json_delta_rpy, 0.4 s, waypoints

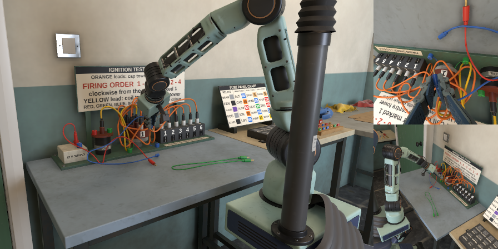R 548 136 136, 68 -30 -67, -5 90 -44, 11. Base. Camera -398 655 387, 79 -57 -23, -58 -81 2

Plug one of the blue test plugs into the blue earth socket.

{"arm": {"position": {"x": 16.0, "y": -40.7, "z": -4.0}, "rotation": {"roll": 23.3, "pitch": -8.2, "yaw": -20.2}, "grip": 0.00}}
